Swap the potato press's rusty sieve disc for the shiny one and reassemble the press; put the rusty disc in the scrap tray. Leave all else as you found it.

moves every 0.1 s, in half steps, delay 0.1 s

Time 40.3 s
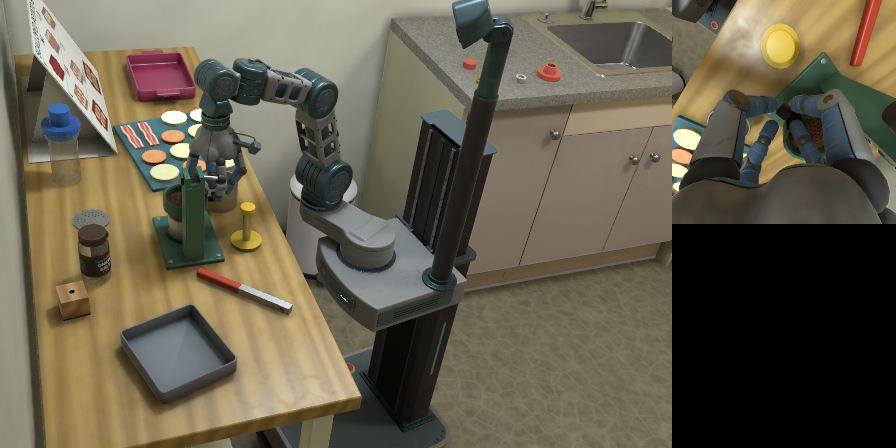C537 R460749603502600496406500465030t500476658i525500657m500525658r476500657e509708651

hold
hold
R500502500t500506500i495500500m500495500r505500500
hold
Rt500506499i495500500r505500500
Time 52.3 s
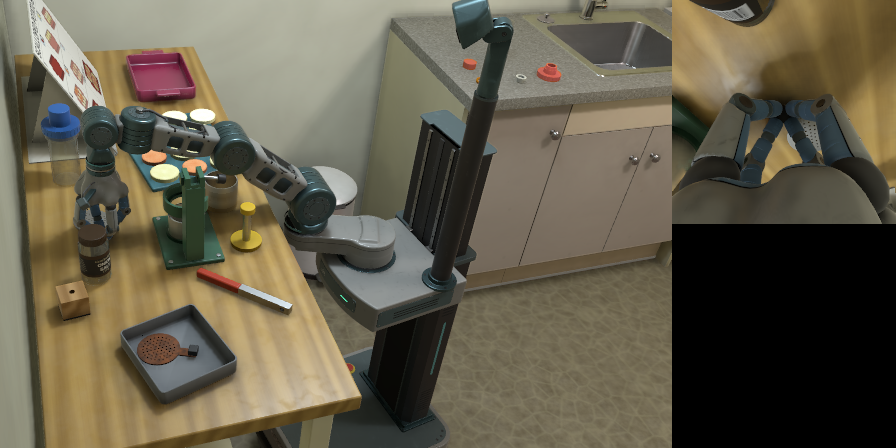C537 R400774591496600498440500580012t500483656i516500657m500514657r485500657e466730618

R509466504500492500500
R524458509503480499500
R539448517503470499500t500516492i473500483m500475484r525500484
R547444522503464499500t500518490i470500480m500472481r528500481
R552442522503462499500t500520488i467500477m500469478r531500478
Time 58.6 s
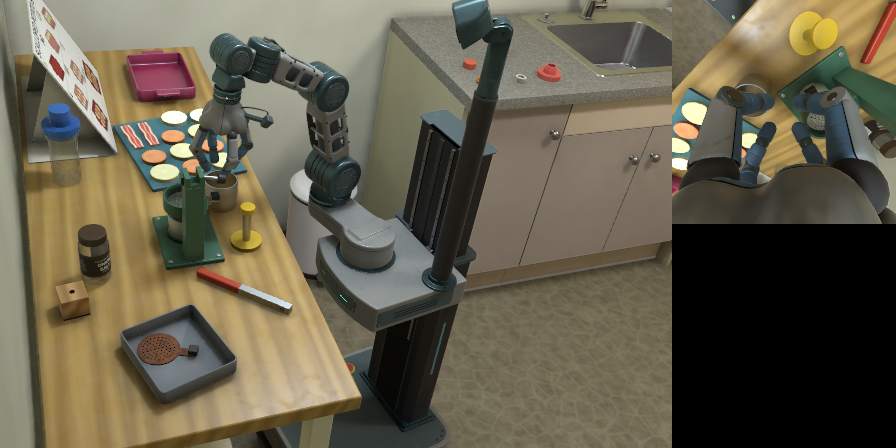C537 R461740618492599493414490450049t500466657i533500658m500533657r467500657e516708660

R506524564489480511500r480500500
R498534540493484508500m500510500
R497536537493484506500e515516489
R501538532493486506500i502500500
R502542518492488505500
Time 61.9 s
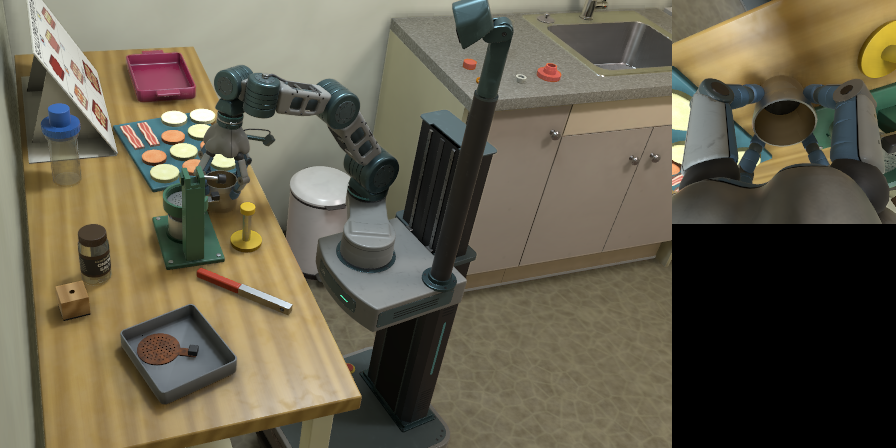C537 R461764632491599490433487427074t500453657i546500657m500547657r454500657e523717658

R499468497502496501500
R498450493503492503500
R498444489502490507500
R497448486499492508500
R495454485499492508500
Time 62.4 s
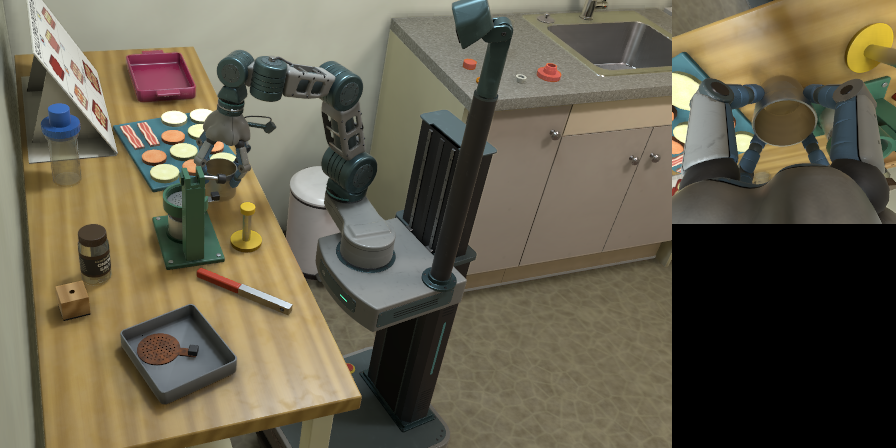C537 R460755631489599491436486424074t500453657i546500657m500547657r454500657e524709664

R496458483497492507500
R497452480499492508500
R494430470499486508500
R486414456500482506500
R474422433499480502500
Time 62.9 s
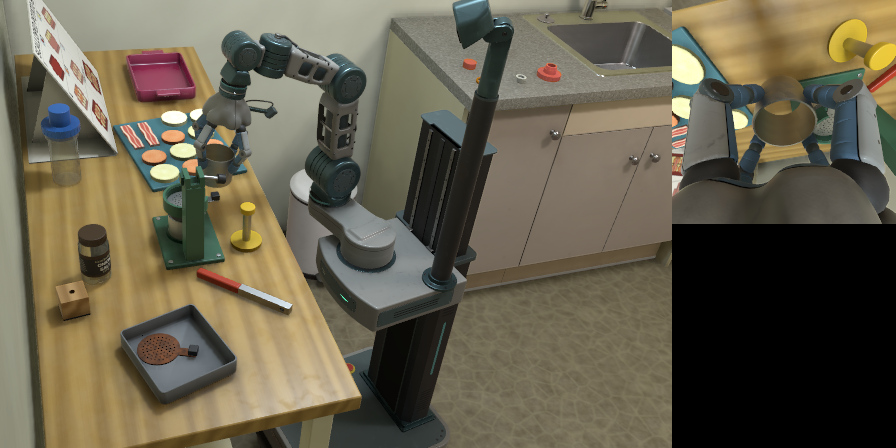C537 R458740625483598488446480418074t500453657i546500657m500547657r454500657e526706669

R465444416501480498500
R460468408503480493500
R455486408504480489500
R457502420505482487500
R463512439502486488500e440514422
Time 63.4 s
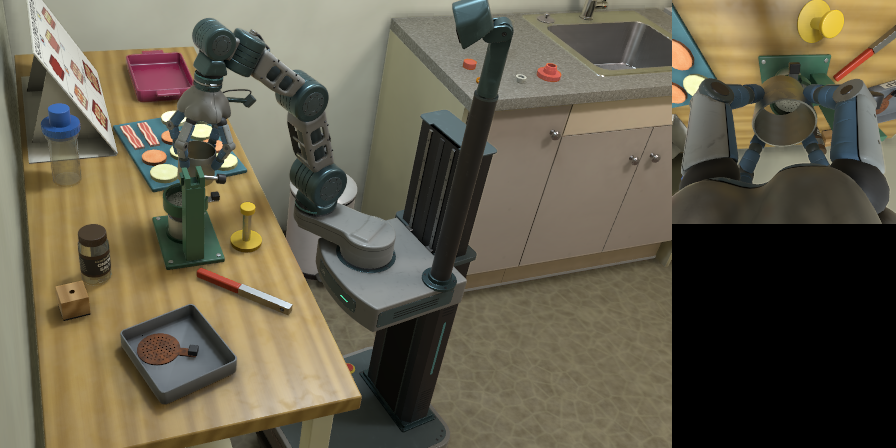C537 R449729604491599488460485410074t500453657i546500657m500547657r454500657e504709648

R477520466500490494500
R491520484
R499514497499496502500
hold
hold
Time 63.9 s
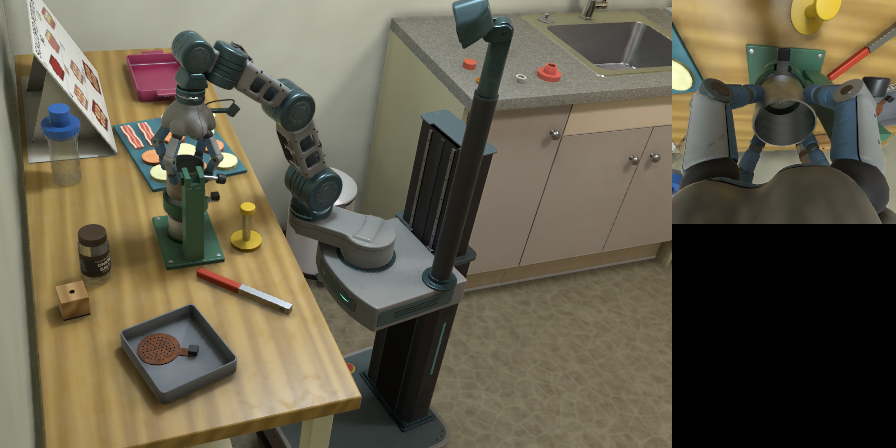C537 R445733598496599488465487407074t500453657i546500657m500547657r454500657e496710638

R500498500
hold
hold
R500504500
R501510503
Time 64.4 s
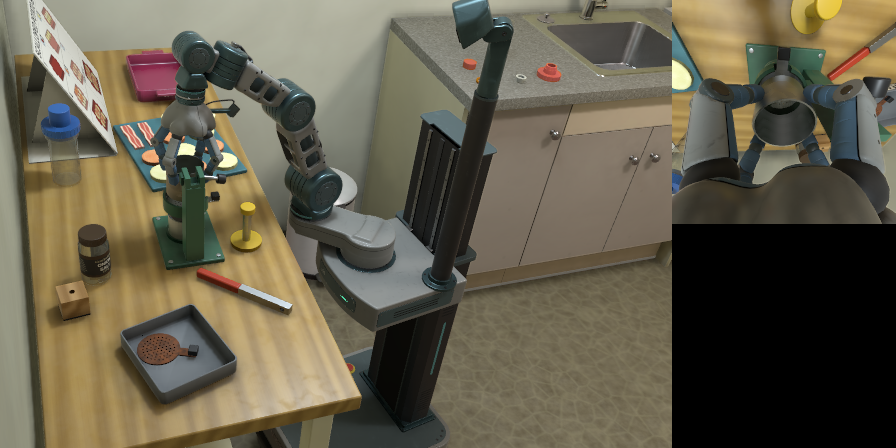C537 R445733598495599488466487407074t500453657i546500657m500547657r454500657e497710638

R501512503
R501512503
R500516500
R500520500
R500518500
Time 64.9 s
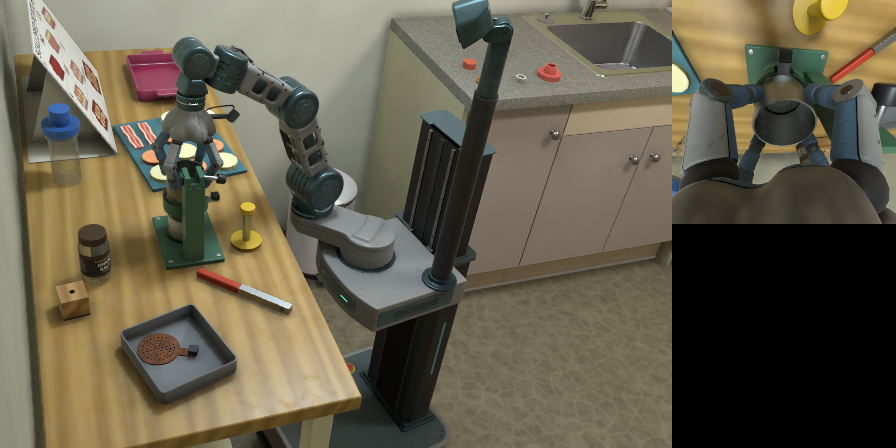C537 R445737598495599488466487407074t500453657i546500657m500547657r454500657e498710641

R500514500
R500508500
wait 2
Rt500513497i480500495m500480495r520500495
Rt500501500i499500500m500501500r499500500
Rt500498500i502500500m500502500r498500500
Rt500496500i504500500m500504500r496500500
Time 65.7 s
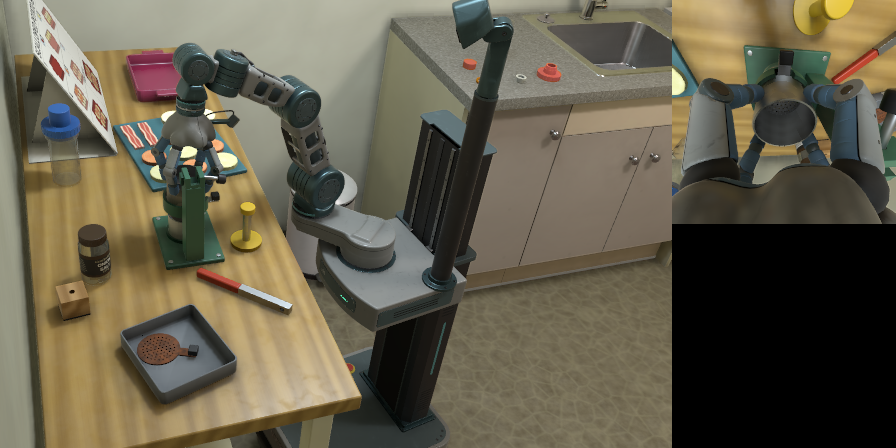C537 R445740598495599488465487407077t500452657i548500658m500548657r452500657e500710642

Rt500490500i510500500m500509500r491500500
Rt500490500i510500500m500510500r490500500
Rt500494500i507500500m500506500r493500500
Rr497500500
R500492500
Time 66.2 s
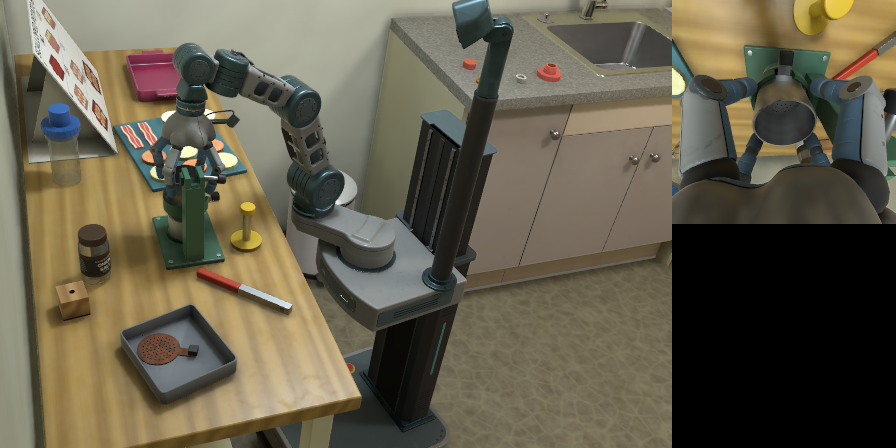C537 R445740598495599488465487407097t500442657i558500658m500558657r442500657e500710642

R501476503
R507456509502500501500
R519438518502500505500
R541444528504500508500t500512500i488500500m500488500r512500500
R568468536504500508500
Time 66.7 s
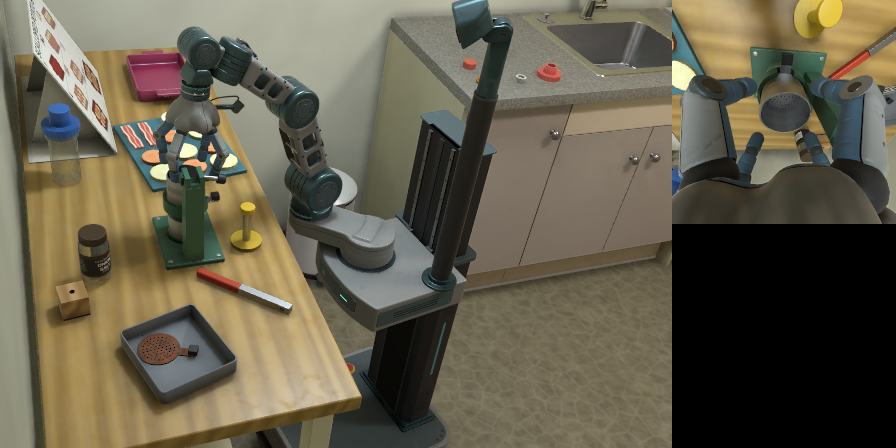C537 R448730600493599488466487407096t500442657i558500658m500557657r442500657e499709640

R587492535502500507500t500512500i488500500m500488500r512500500
R597506526t500511501i488500500m500488500r512500500
R596518506497498501500t500511501i488500500m500488500r512500500
R591528485t500502500i498500500m500498500r502500500
R576538469497498497500t500508498i487500497m500488497r512500497
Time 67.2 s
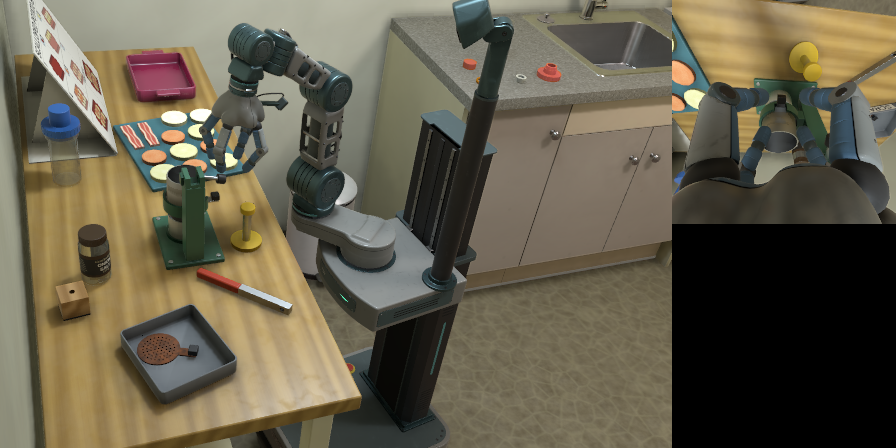C537 R470730606488599489467485407058t500462658i539500658m500539657r461500658e517706656

R554550452495498496500t500504500i495500500m500495500r505500500
R530554454t500509497i487500496m500487496r513500496
R512546468t500501501i500500501m500500501r500500501
R502530484t500507498i490500497m500490497r510500497
R500514494498500499500t500497502i503500502m500504502r496500502
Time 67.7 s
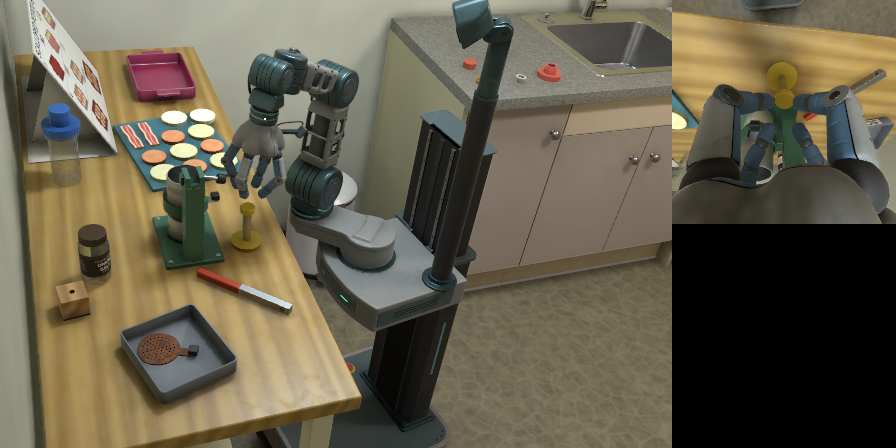C537 R480741598489599487467484407042t500469656i529500656m500529655r470500655e522706662

Rt500498501i504500502
hold
Ri504500501
R500504500
R498516499
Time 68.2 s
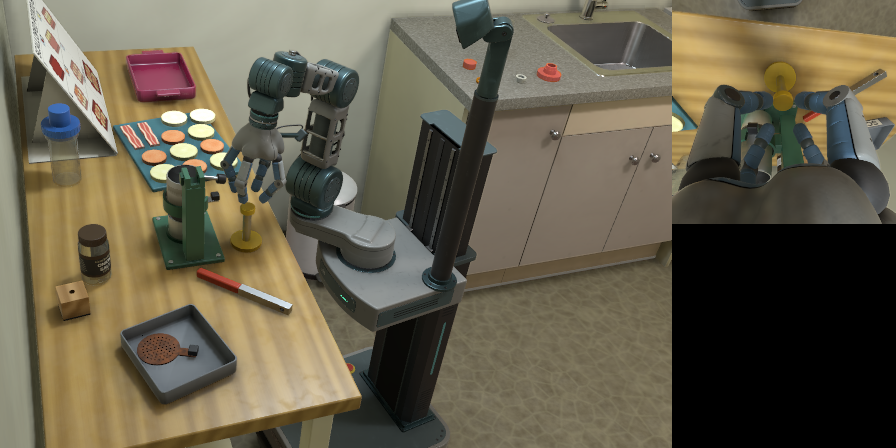C537 R480743597489598486467483407047t500467657i533500658m500533657r467500657e522706662

R499528497
R497536497
R497538497
R499532497
R501524498e513504482
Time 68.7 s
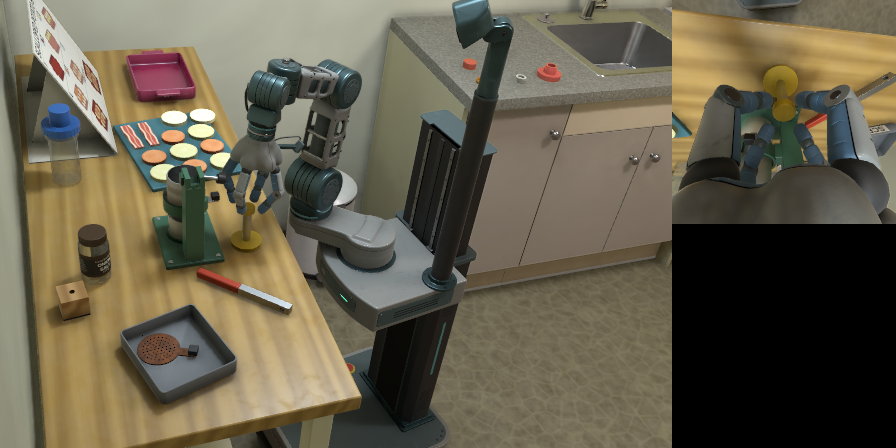C537 R480751596489598486467483407047t500467658i534500658m500533657r467500657e523707662

R501512498
hold
R500502500
Rt500505500i494500500m500496500r505500500
hold
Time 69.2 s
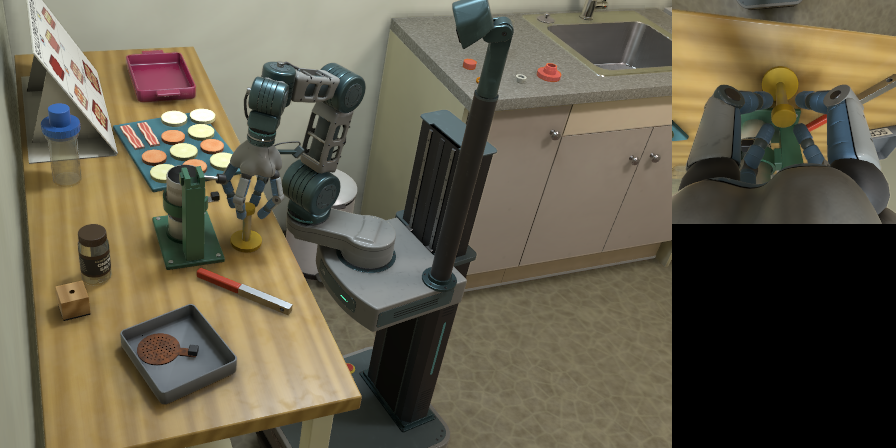C537 R480753596489598486467483407047t500467658i534500658m500533657r467500657e525707660

Rt500505500i494500500m500496500
Rt500505500i494500500m500496500r505500500
Rt500505500i494500500m500496500r505500500
Rt500505500i494500500m500496500r505500500
Rt500501500i494500500m500496500r505500500
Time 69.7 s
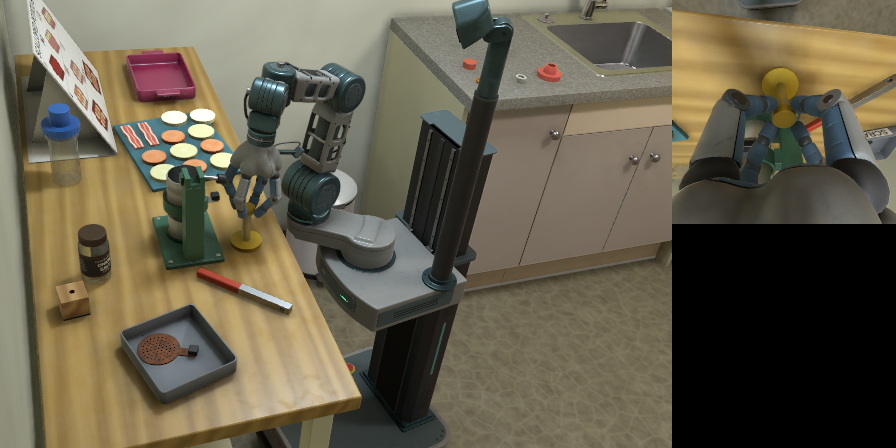C537 R480753596489598486467483407033t500475658i525500658m500527657r474500657e525707660

Ri499500499m500496500r500500499
Rt500506498i491500496m500493498r508500497
Rt500516493i477500488m500480490r522500489
Rt500524487i465500479m500469481r534500480
Rt500525486i463500476m500466478r536500478
R500496500t500524486r535500478
R499486502
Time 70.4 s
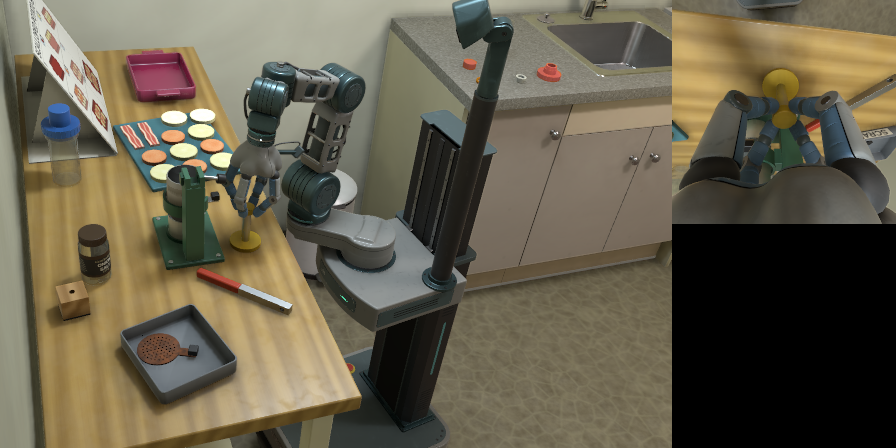C537 R480753596489598486467484407026t500478657i522500658m500523657r477500657e525707660

R500470504497500501500t500523487
R511452521490504505500
R524436539481506510500
R522426549473508515500
R511422549470508518500
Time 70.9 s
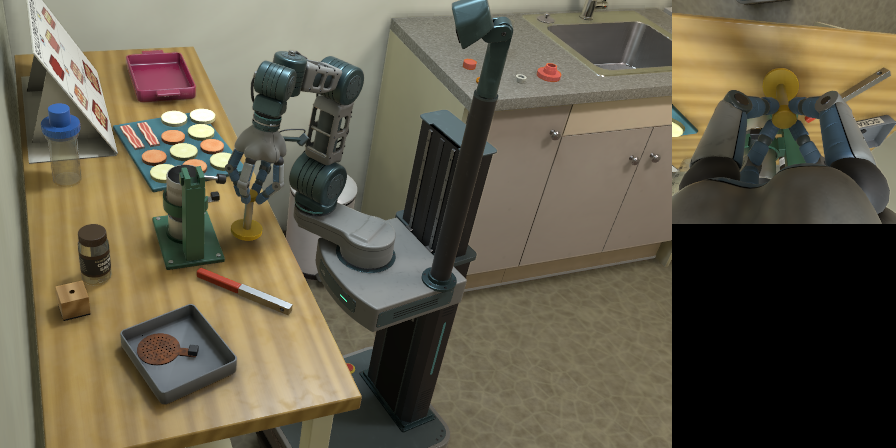C537 R482744600485597481466477409026t500478657i522500658m500523657r477500657e526707669

R498416546471508521500
R485410541474510522500
R465404530481512521500
R452402514490512515500
R446402501496512509500
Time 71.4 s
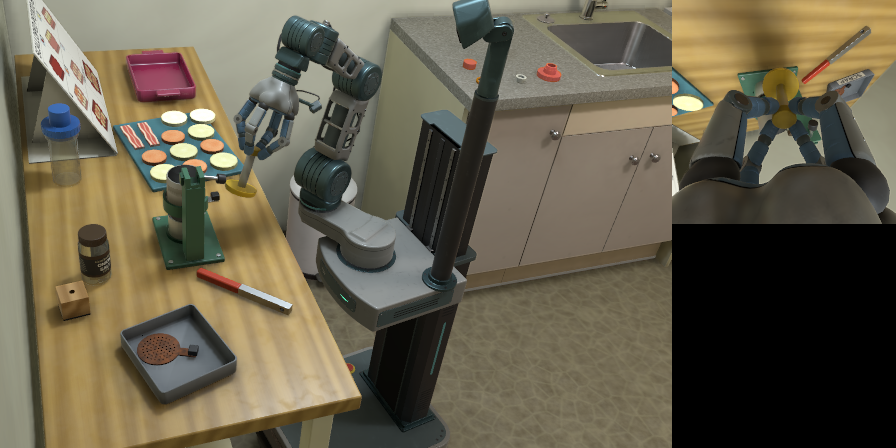C537 R479721611466585461466450421026t500478657i522500658m500523657r477500657e536709680

R443410493502512505500
R435446486507512498500
R427488477514512490500
R419514465516512485500
R418524456515512482500
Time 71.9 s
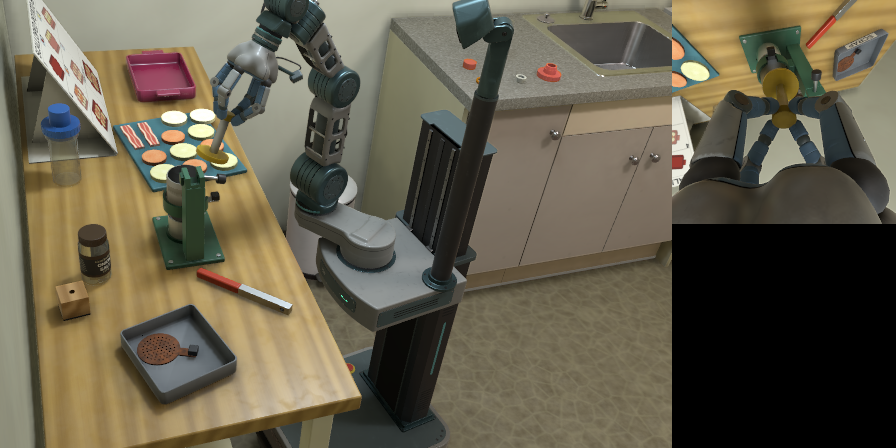C537 R464703609462586466458452423026t500478657i522500658m500523657r477500657e520706660

R435522463511508489500
R456514475505506498500
R480504490
R493500495
hold
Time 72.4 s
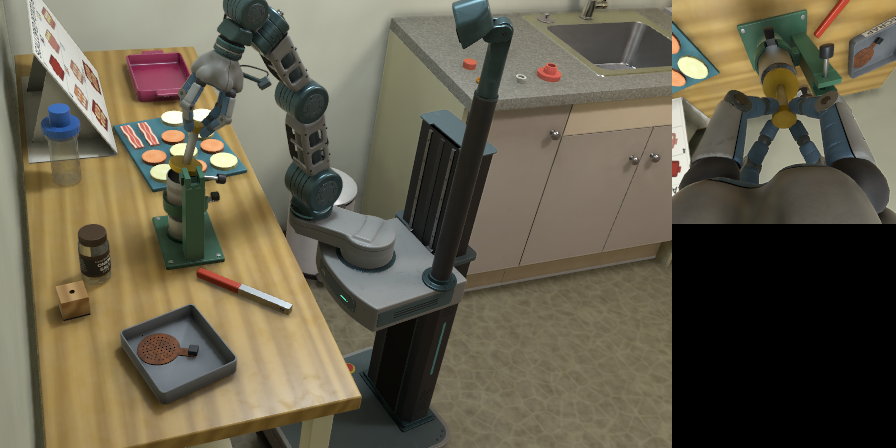C537 R451707602467591475450461423026t500478657i522500658m500523657r477500657e504708643

hold
hold
R500504500501498498500
R500510500503498497500e495504502
R498514499503498497500e495504502
